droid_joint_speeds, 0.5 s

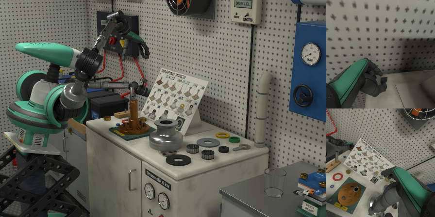R joints 16 139 47 95 126 -84 38, 455 -201 1209, 0 0 -100, 100 0 0, 96, tips 15 -12 123, 21 106 124, 4 106 125, -13 107 122, -28 104 102. L joints 99 18 -85 36 105 -25 23, 849 97 833, 25 -63 -74, -97 -16 -19, 13, tips 15 -27 124, 15 -67 126, 6 -44 74, -10 -40 66, -22 -39 60. Torso joints 120. Base. Camera -666 -2033 1595, 55 78 -29, 82 -58 0

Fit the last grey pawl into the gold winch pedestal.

[0.00, 0.00, 0.00, 0.00, 0.00, 0.00, 0.00, 0.00, 0.000, 0.000, 0.000, 0.000, 0.000, 0.000, 0.000, 0.000, 0.000, 0.000, 0.000, 0.000, 0.000, 0.000, 0.000, 0.00, 0.00, 0.00, 0.00, 0.00, 0.00, 0.00, 0.96, 0.000, -0.012, 0.000, 0.001, 0.011, 0.000, 0.000, 0.000, 0.000, 0.000, 0.000, 0.000, 0.000, 0.000, 0.000, 0.000, 0.000, 0.000, 0.000]
